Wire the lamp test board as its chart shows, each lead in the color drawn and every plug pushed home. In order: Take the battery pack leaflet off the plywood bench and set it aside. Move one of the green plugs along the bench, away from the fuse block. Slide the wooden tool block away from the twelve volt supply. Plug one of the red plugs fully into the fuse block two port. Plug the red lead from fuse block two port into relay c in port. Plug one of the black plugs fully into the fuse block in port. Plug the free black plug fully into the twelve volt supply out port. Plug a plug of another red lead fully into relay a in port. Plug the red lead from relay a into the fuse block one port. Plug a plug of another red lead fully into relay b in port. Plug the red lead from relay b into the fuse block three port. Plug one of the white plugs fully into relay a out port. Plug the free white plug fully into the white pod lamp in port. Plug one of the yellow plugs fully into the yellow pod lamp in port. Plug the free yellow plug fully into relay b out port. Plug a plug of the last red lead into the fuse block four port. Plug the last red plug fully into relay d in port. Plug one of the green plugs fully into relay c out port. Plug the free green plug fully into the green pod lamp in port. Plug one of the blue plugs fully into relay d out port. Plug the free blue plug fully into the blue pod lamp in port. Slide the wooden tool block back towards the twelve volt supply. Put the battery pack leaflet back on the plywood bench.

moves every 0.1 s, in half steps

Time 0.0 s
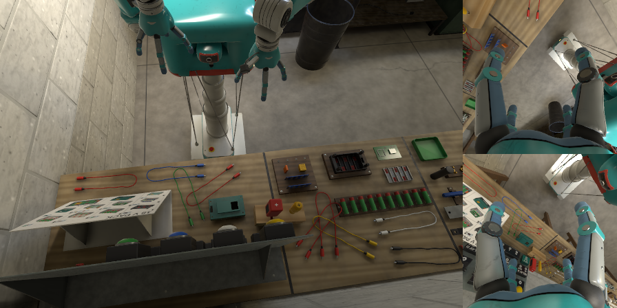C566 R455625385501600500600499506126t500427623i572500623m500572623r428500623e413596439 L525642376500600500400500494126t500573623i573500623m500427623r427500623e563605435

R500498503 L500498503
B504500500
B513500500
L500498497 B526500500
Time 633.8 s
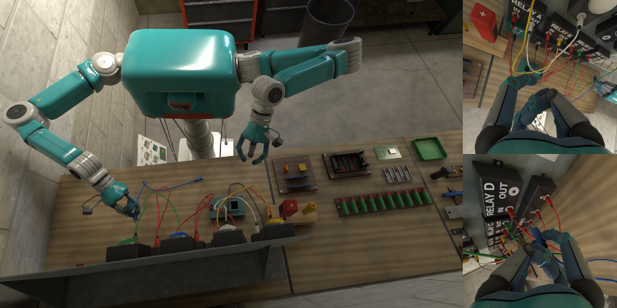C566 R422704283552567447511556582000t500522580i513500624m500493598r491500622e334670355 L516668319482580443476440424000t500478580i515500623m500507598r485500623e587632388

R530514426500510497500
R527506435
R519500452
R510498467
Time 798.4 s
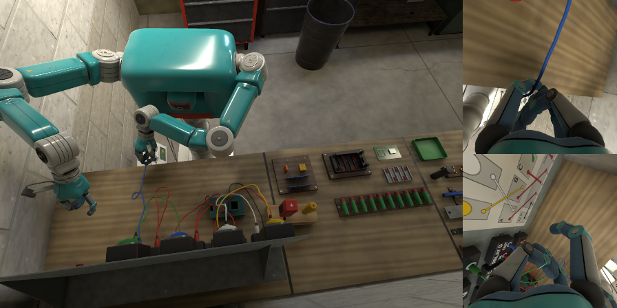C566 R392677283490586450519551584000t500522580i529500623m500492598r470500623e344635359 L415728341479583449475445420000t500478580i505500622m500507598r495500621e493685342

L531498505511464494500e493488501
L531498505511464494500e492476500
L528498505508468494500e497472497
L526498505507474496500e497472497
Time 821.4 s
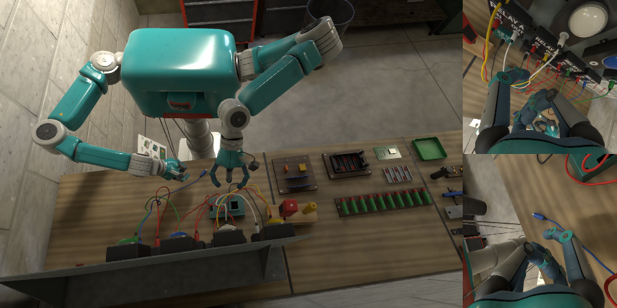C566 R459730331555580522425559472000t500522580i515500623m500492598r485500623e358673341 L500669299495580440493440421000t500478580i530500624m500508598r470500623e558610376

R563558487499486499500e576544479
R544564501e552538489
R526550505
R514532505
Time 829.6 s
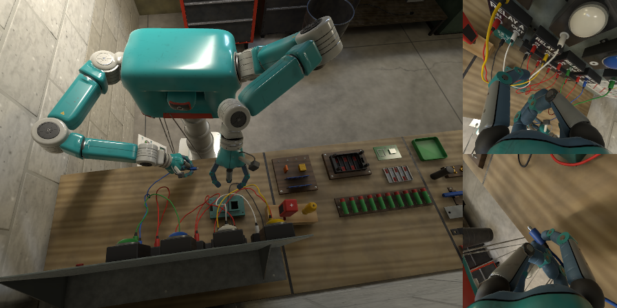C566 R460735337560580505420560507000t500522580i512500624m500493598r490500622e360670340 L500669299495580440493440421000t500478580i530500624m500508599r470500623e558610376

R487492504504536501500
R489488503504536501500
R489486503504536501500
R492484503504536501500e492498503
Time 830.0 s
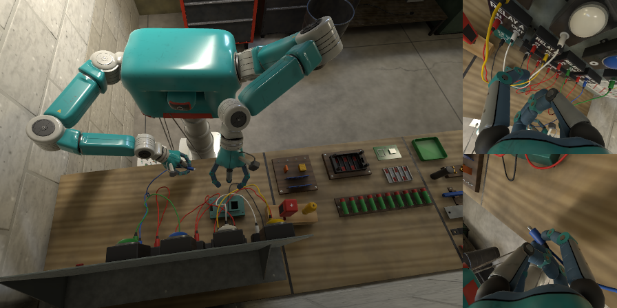C566 R458733338560580494424559527000t500522580i512500624m500492598r490500622e357668341 L500669299495580440493440421000t500478580i530500624m500508598r470500623e558610376

R493480501503536500500
R496474501501536499500
R497472500503536497500
R496468499503536497500
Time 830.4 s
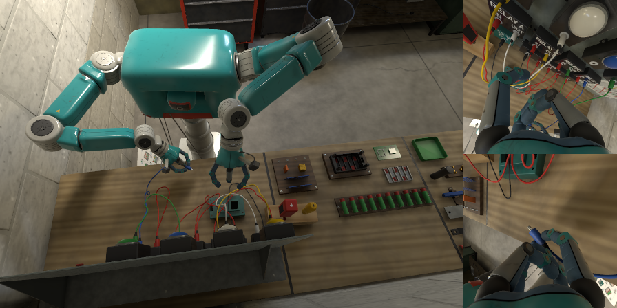C566 R457728337556580478436559549000t500522580i512500624m500492598r490500622e357669342 L500669299495580440493440421000t500478580i530500624m500508598r470500623e558610376

R497468500504536499500e508494497
R499468499504534499500e513490496
R499470499501532499500e516492496
R500482500501520499500
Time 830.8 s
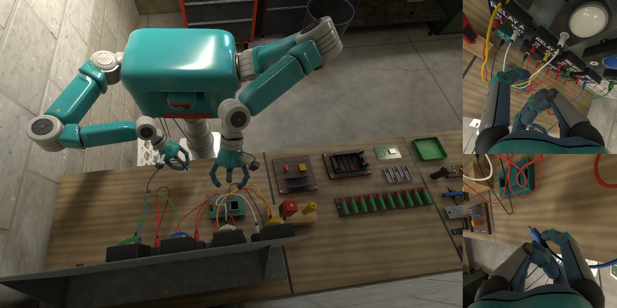C566 R456722336551580467450558564000t500522580i512500624m500493598r490500622e359667341 L500668299495580440493440421000t500478580i530500624m500508598r470500623e558610376

R501492501500508500500
R499498501
hold
R500494503500502500500
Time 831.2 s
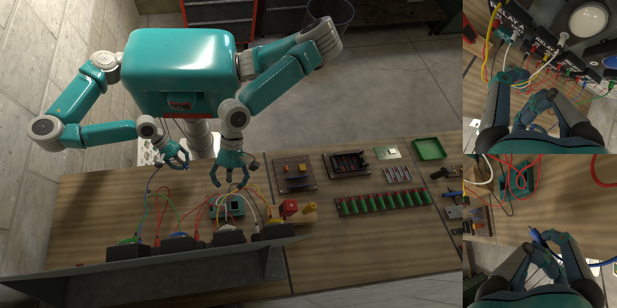C566 R456722336550580466451558565000t500522580i512500624m500492598r490500622e359667341 L500669299495580440493440421000t500478580i530500624m500508598r470500623e558610376

R500486500501514499500
R499474499503526497500
R499468499503534497500
R499466499501536499500
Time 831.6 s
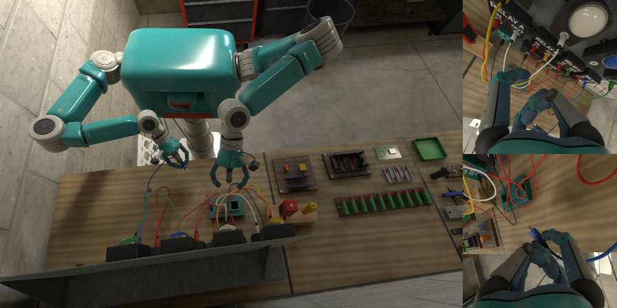C566 R456717335544580458466558575000t500522580i512500624m500493598r490500622e362666340 L500669299495580440493440421000t500478580i530500624m500508599r470500623e558610376

R501460493501536499500e534472494
R505452483501534499500e530462495
R507438467503534497500
R511426457503534497500
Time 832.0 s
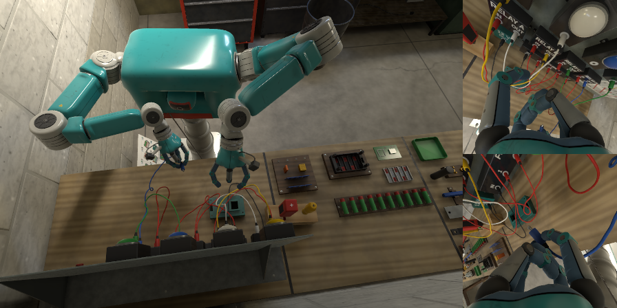C566 R456708331535580451485557581000t500522580i512500624m500492598r490500622e368659339 L500669299495580440493440421000t500478580i530500624m500508598r470500623e558610376

R514418449501532499500
R515418445500528497500
R515418442500524497500
R515420439499524499500
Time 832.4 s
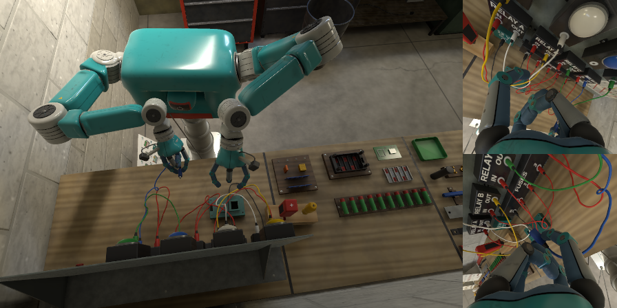C566 R459689317524580445505556583000t500522580i512500624m500492598r490500622e374650340 L500669299495580440493440421000t500478580i530500624m500508598r470500623e558610376

R516430429499522499500e533464507
R519442421500516497500
R516458412501510499500
R516472409500506500500
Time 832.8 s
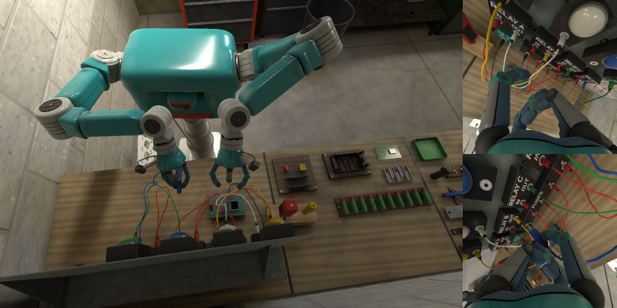C566 R463679302519580443514555582000t500522580i512500624m500493598r490500622e381645341 L500669299495580440493440421000t500478580i530500624m500508598r470500623e558610376

R514482408
R516488409
R513492418
R510494426
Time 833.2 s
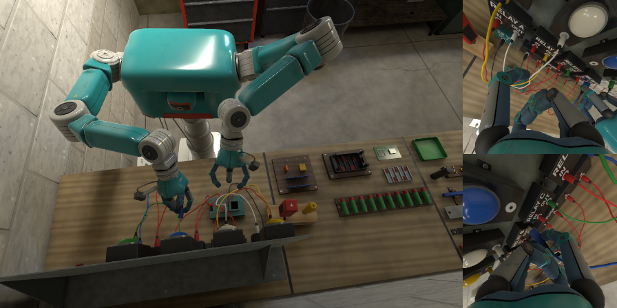C566 R466676281518580443515555582000t500522580i512500624m500492598r490500622e390647340 L500669299495580440493440421000t500478580i530500624m500508598r470500623e558610376

R508494443
R505494463
R503496483
R500496494
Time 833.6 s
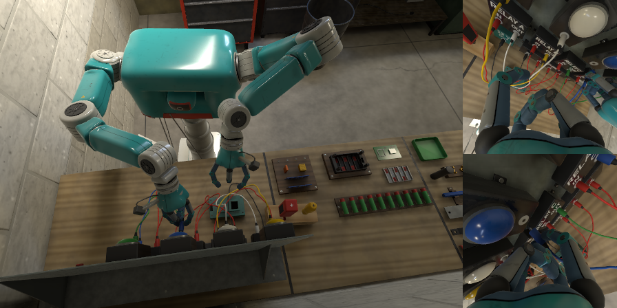C566 R467676273518580443515555582000t500522580i512500624m500493598r490500622e396648340 L500669299495580440493440421000t500478580i530500624m500508599r470500623e558610376

hold
hold
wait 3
Ri483500490
hold
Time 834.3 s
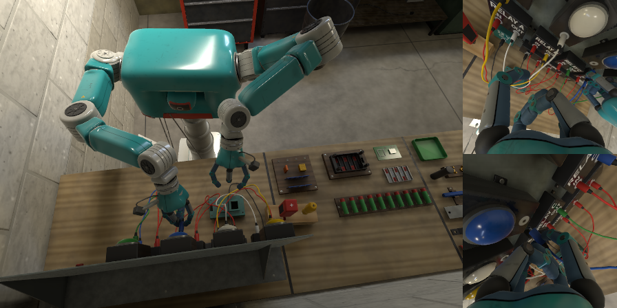C566 R467676273518580442515556582000t500522580i512500624m500492597r490500622e396648340 L500669299495580440493440421000t500478580i530500624m500508598r470500623e558610376

hold
hold
hold
Ri484500491
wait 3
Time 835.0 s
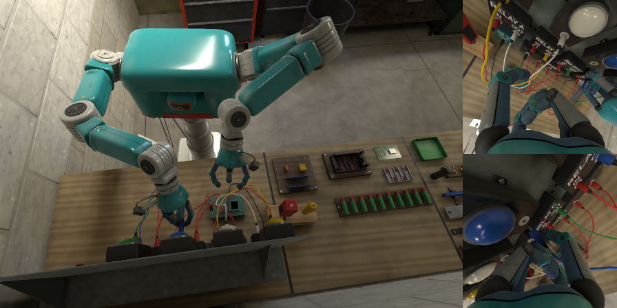C566 R467676273518580442515556582000t500522580i512500623m500492598r490500622e396648340 L500669299495580440493440421000t500478580i530500624m500508598r470500623e558610376

R500496500503496500500
R499496499508492500500
R499498499511490500500
R499498499511490500500
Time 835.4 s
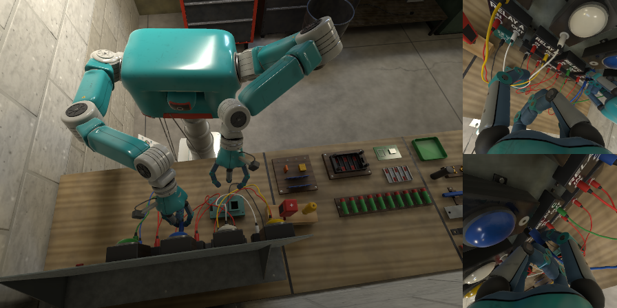C566 R467676273521583447511551585000t500522580i512500623m500492598r490500622e397649340 L500669299495580440493440421000t500478580i530500624m500508598r470500623e558610376

R499496499511490500500
R499496499511488500500
R499496499510488501500
R497496497510490501500
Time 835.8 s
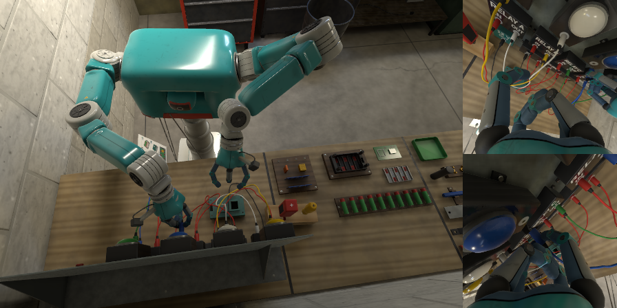C566 R467676272524586455505545589000t500522580i512500623m500493598r490500622e400649341 L500669299495580440493440421000t500478580i530500624m500508598r470500623e558610376

R499496499508492500500
R500496500506494500500
R499496501503496500500
hold
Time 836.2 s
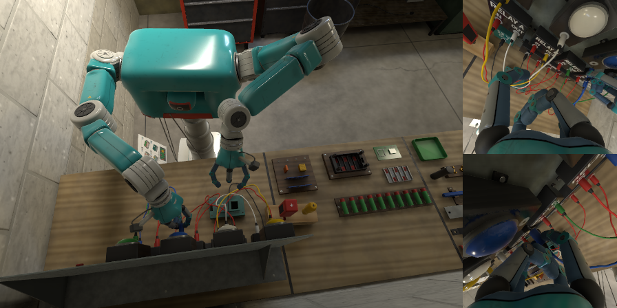C566 R466676272526589462500540592000t500522580i512500623m500492598r490500622e403649341 L500669299495580440493440421000t500478580i530500624m500508598r470500623e558610376

hold
hold
hold
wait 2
R500496497
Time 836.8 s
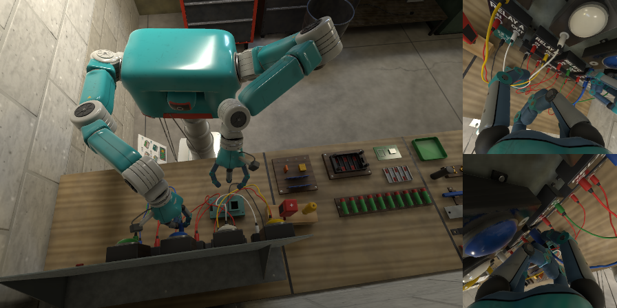C566 R466676272527589462499540592000t500522580i512500623m500493598r490500622e403649341 L500669299495580440493440421000t500478580i530500624m500508598r470500623e558610376

R500496494500502500500
R503496494
R501496496499502501500
R501496496
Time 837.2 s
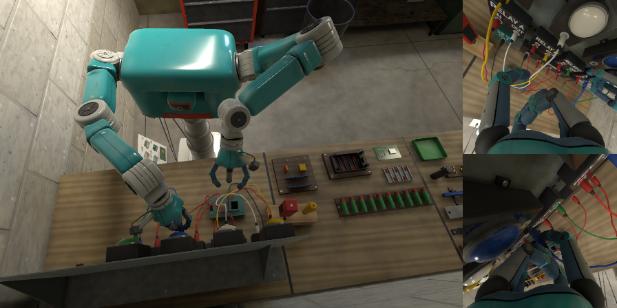C566 R466676270526589462500540592000t500522580i512500623m500492598r490500622e405649342 L500669299495580440493440421000t500478580i530500624m500508598r470500623e558610376

R501496493
hold
R501496496
hold
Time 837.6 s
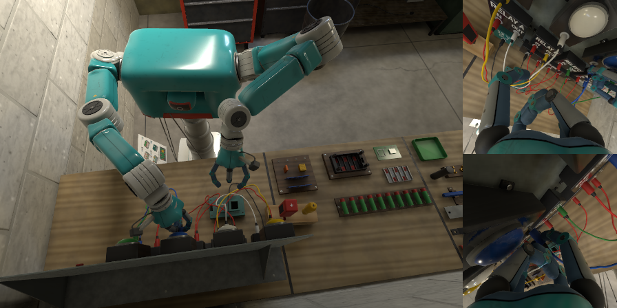C566 R467676269526589461500540592000t500522580i512500623m500493598r490500622e408649343 L500669299495580440493440421000t500478580i530500624m500508599r470500623e558610376

hold
hold
R499498499496502499500
R499498499490504499500
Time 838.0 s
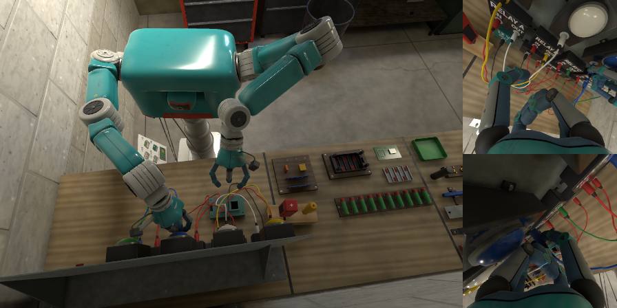C566 R467676269526588460501541591000t500522580i512500623m500492598r490500622e408649342 L500669299495580440493440421000t500478580i530500624m500508598r470500623e558610376

R499500499487504499500
R499500499487504499500
R497500500486504497500
R499500501486504497500
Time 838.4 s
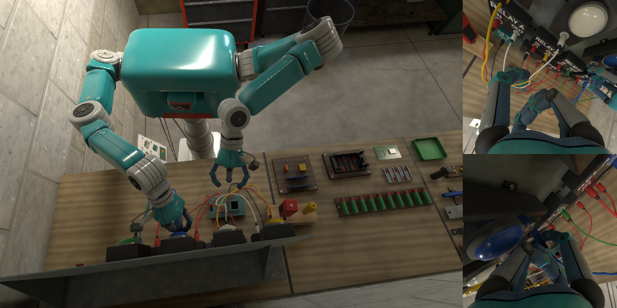C566 R467676269525584452504549587000t500522580i512500623m500492598r490500622e400650340 L500669299495580440493440421000t500478580i530500624m500508598r470500623e558610376

R499500501487502499500
R500498500490502499500
hold
hold
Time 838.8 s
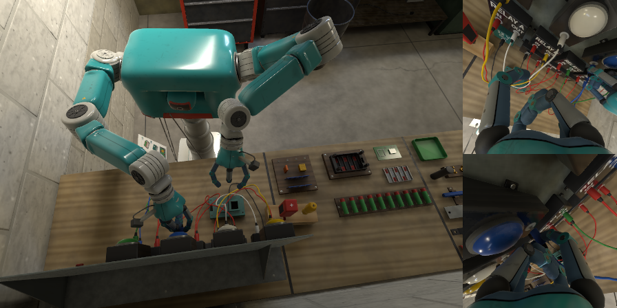C566 R467676269526580446505555583000t500522580i512500623m500493598r490500622e397650340 L500669299495580440493440421000t500478580i530500624m500508598r470500623e558610376

hold
R497498497499500499500
R496498496499502496500
R494498494500502489500
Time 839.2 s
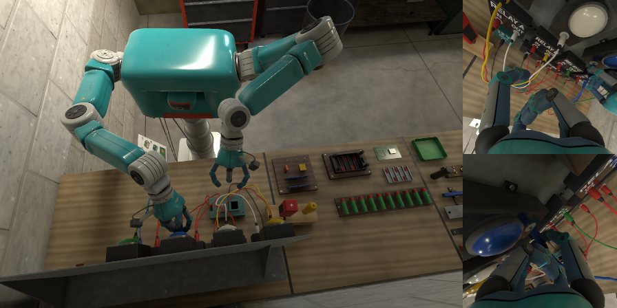C566 R467676269527579445507555583000t500522580i512500623m500492598r490500622e396650340 L500668299495580440493440421000t500478580i530500624m500508598r470500623e558610376

R494500494501500479500
R493500493504500470500
R493502493504500465500
R496500493
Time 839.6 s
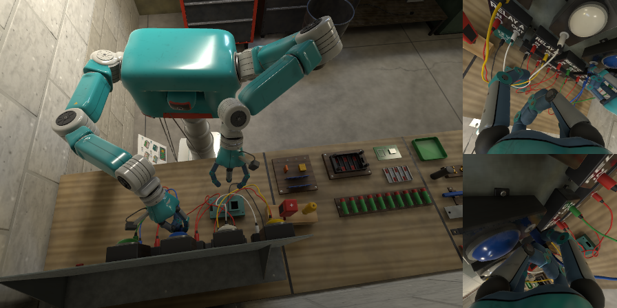C566 R466676268543573448517550585000t500522580i512500623m500493598r490500622e388655338 L500668299495580440493440421000t500478580i530500624m500508599r470500623e558610376

R499498493499502507500
R503494491496502530500
R504496493495500537500
R501496493495500531500
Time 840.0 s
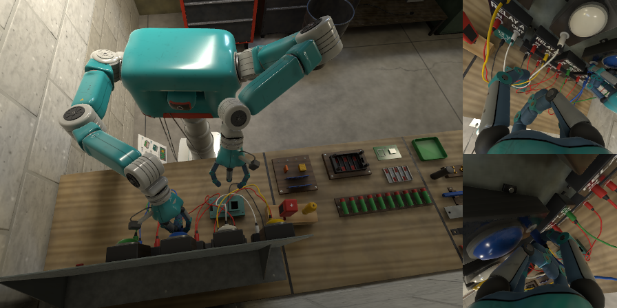C566 R467676268529579446507554584000t500522580i512500623m500492598r490500622e394651339 L501668300495580440493440421000t500478580i530500624m500508598r470500623e558610376

hold
R497498494499502504500
hold
hold
hold
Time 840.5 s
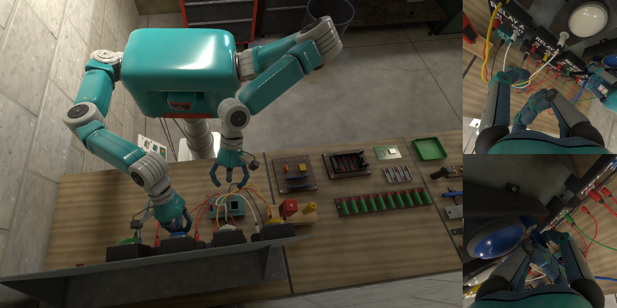C566 R467676268526580446505555583000t500522580i512500623m500492598r490500622e397650340 L500668299495580440493440421000t500478580i530500624m500508598r470500623e558610376

Ri508500500r491500499
R497498494i509500499
Ri509500499r491500499
Ri506500500r493500501
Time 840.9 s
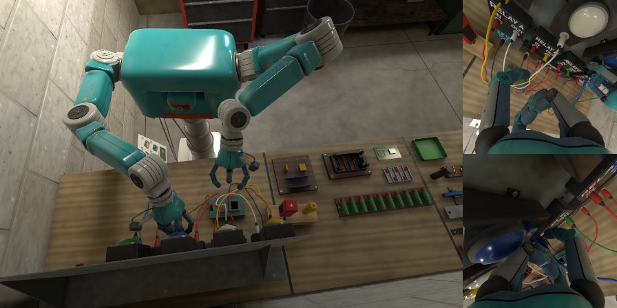C566 R466676267525580445506555583000t500522580i519500622m500493598r482500621e398650340 L500669299495580440493440421000t500478580i530500624m500508598r470500623e558610376

Ri500500501r499500502
Ri497500501r502500502
hold
hold
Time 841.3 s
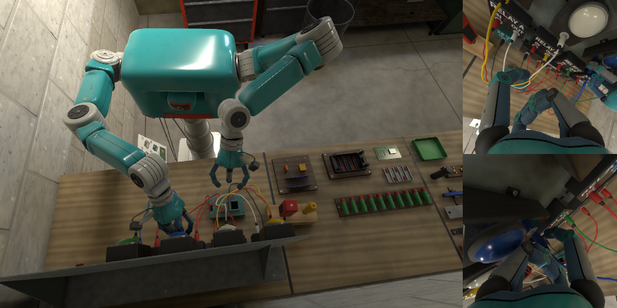C566 R467676267525580445506555583000t500522580i518500623m500492597r482500623e398650340 L500669299495580440493440421000t500478580i530500624m500508598r470500623e558610376

Rr502500500
hold
hold
R500498511497498500500
R502498521494498500500
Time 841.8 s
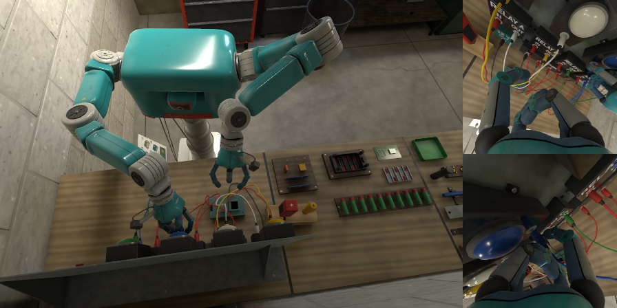C566 R467676268526579445505556583000t500522580i517500623m500493598r483500623e397650340 L500669299495580440493440421000t500478580i530500624m500508598r470500623e558610376

R500498523496498499500
R500498517496498499500
R500498508
R500498506
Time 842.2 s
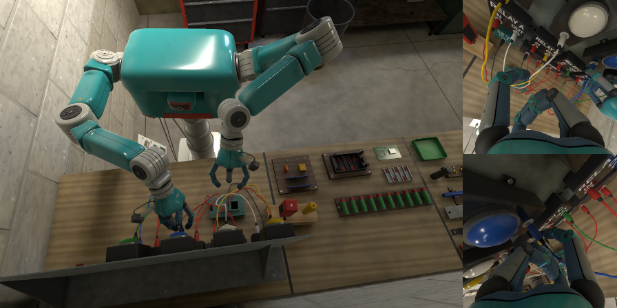C566 R467676271527577443505559581000t500522580i517500623m500492598r484500623e393650339 L500669299495580440493440421000t500478580i530500624m500508598r470500623e558610376

hold
hold
hold
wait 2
R503498500
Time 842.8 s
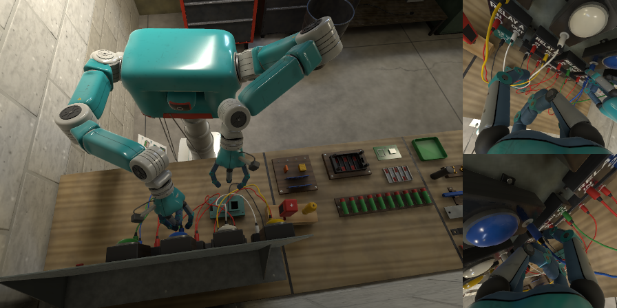C566 R467677271527578443505558581000t500522580i517500623m500493598r484500623e392650339 L500669299495580440493440421000t500478580i530500624m500508598r470500623e558610376

R501500499
hold
hold
R500498503
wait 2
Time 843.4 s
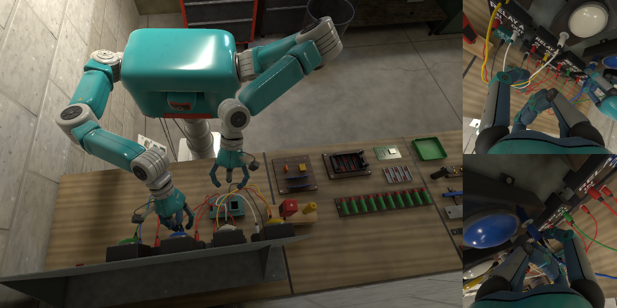C566 R467677271527577443505558581000t500522580i517500623m500492598r484500623e393650339 L500669299495580440493440421000t500478580i530500624m500508598r470500623e558610376

hold
Ri486500495r515500495
Ri481500490r519500490
Ri482500489r518500489
